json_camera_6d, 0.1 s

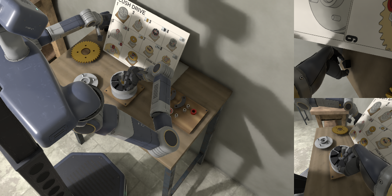R -89 -59 1410, -49 64 59, -34 -77 54, 13, tips 15 27 124, 15 64 125, 7 44 63, -10 42 56, -22 42 51. L -222 -392 1712, -23 8 97, -90 36 -24, 22, tips 15 -21 125, 15 -72 125, 7 -44 74, -10 -40 66, -21 -39 60. Base. Camera 1226, 0 -56 -83
{"right": {"position": [-0.089, -0.059, 1.410], "rotation": [-0.802, -0.067, -0.593, -0.339, -0.767, 0.545], "gripper": 0.013, "thumb": [0.015, 0.027, 0.124], "index": [0.015, 0.064, 0.125], "middle": [0.007, 0.044, 0.063], "ring": [-0.010, 0.042, 0.056], "little": [-0.022, 0.042, 0.051]}, "left": {"position": [-0.222, -0.392, 1.712], "rotation": [0.365, 0.931, 0.014, -0.902, 0.357, -0.243], "gripper": 0.022, "thumb": [0.015, -0.021, 0.125], "index": [0.015, -0.072, 0.125], "middle": [0.007, -0.044, 0.074], "ring": [-0.010, -0.040, 0.066], "little": [-0.021, -0.039, 0.060]}, "base": [0.000, 0.000, 0.000]}

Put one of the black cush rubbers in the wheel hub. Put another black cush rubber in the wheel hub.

{"right": {"position": [-0.089, -0.059, 1.410], "rotation": [-0.803, -0.066, -0.593, -0.339, -0.768, 0.544], "gripper": 0.000, "thumb": [0.016, 0.038, 0.122], "index": [0.017, 0.054, 0.122], "middle": [0.007, 0.045, 0.063], "ring": [-0.010, 0.042, 0.057], "little": [-0.022, 0.042, 0.051]}, "left": {"position": [-0.222, -0.391, 1.712], "rotation": [0.365, 0.931, 0.014, -0.902, 0.357, -0.243], "gripper": 0.023, "thumb": [0.015, -0.021, 0.125], "index": [0.015, -0.073, 0.125], "middle": [0.007, -0.044, 0.074], "ring": [-0.010, -0.040, 0.066], "little": [-0.021, -0.039, 0.060]}, "base": [0.000, 0.000, 0.000]}
